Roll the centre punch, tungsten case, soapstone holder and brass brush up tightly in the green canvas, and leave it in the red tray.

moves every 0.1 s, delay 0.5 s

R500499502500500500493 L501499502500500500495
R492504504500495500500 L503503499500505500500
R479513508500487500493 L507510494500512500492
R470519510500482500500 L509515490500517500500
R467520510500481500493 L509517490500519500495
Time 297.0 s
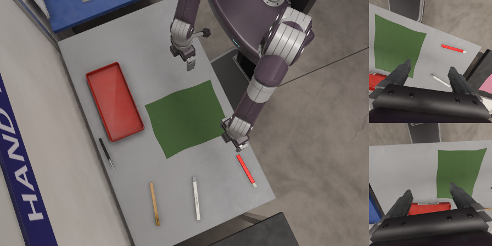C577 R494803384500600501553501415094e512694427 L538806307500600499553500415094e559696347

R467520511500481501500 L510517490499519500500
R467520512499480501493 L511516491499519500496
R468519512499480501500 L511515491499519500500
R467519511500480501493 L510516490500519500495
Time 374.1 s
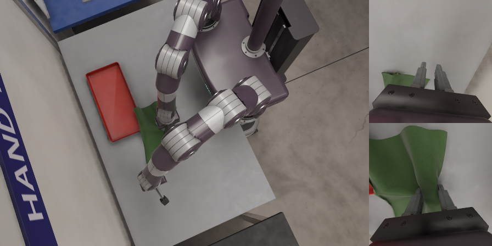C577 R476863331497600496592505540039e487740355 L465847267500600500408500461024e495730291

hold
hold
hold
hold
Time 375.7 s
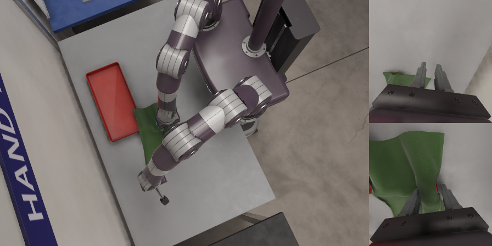C577 R476863331497600496592505540052e487740355 L465847267500600500408500461024e495731291

R515503517507501494500
R513503514
hold
hold
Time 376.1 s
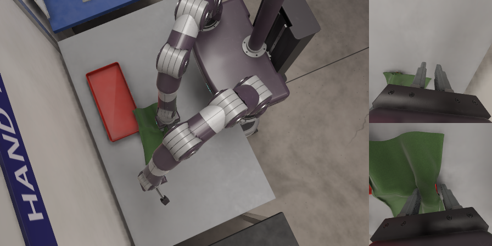C577 R476863331497600496592505540052e487740355 L465846268500600500408500461024e495731291

R501501503
hold
hold
hold
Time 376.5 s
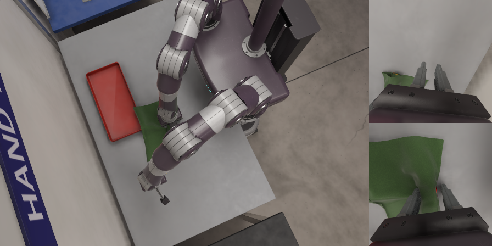C577 R480864335501600501592498539053e487740354 L465846268500600500408500461024e495731291

hold
hold
hold
hold
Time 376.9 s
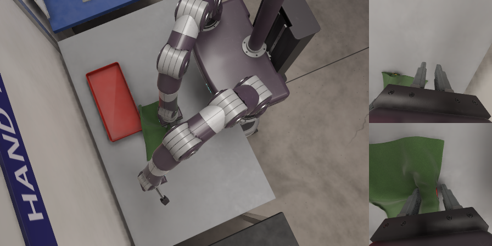C577 R480864335501600501592498539053e487740354 L465847268500600500408500461024e495731291

hold
hold
hold
hold
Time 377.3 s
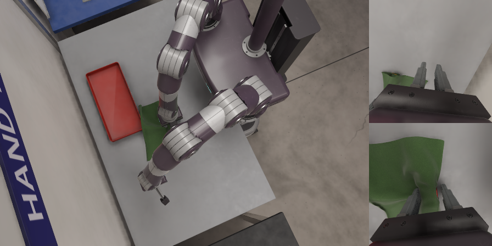C577 R480864335501600502592498539053e487740354 L465846268500600500408500461024e495731291

hold
hold
hold
hold
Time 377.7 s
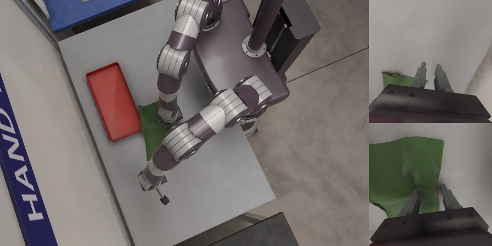C577 R480864335501600502592498539053e487740354 L465846268500600500408500461024e495731291

R500498502500500500500
R500493501499500500512
R500484501499500501500
R500476500500500501516
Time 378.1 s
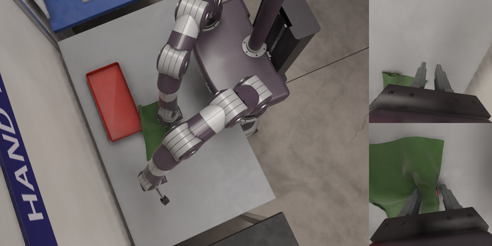C577 R480864335501600502592498539053e487740354 L465846268500600500408500461024e495731291

R501471501500500500500
R500471501
R500480501
hold
